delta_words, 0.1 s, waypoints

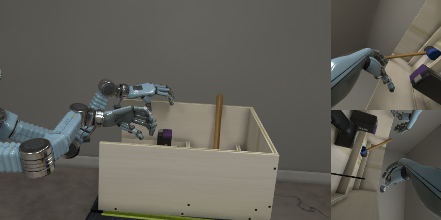R -42 522 1466, 71 41 -57, 68 -19 71, 34, tips 16 64 127, 25 114 127, 6 115 127, -11 116 122, -27 118 106. L 4 515 1806, 39 83 40, -89 45 -5, 90, tips 16 -36 127, 25 -142 127, 6 -142 127, -11 -143 122, -28 -146 106. Camera 766, 2 28 96, 100 -6 0

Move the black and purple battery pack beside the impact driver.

R right 11 down 20 away 7 tipnear 8 tipright 2 close 1t500499500i500500500m500501500r500500500l500501500 L right 12 down 23 near 25 tipaway 4 cw 4 tipleft 7 open 1t500501501i500500500m500500500r500500500l500499500
